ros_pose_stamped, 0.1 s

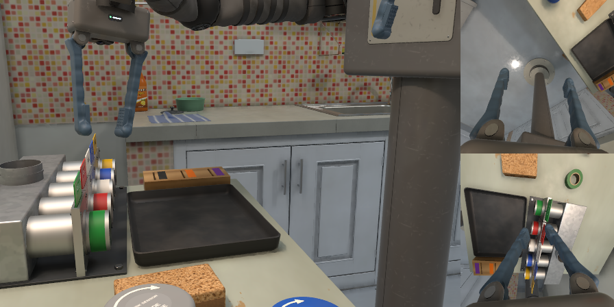R 696 -76 978, 15 8 -98, 99 -6 15, 36. L 408 230 1101, 0 0 -100, 27 -96 0, 124. Camera 897 481 1063, -58 -78 -22, -80 60 0
right_pose: {position: {x: 0.6960, y: -0.0759, z: 0.9782}, orientation: {x: 0.724, y: 0.684, z: 0.084, w: 0.023}}
right_gripper: {position: 0.0364}
left_pose: {position: {x: 0.4083, y: 0.2295, z: 1.1009}, orientation: {x: -0.990, y: -0.139, z: 0.002, w: 0.001}}
left_gripper: {position: 0.1240}

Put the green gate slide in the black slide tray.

right_pose: {position: {x: 0.7368, y: -0.0503, z: 0.9651}, orientation: {x: 0.799, y: 0.593, z: 0.099, w: 0.034}}
left_pose: {position: {x: 0.4083, y: 0.2296, z: 1.1008}, orientation: {x: -0.990, y: -0.138, z: 0.002, w: 0.000}}
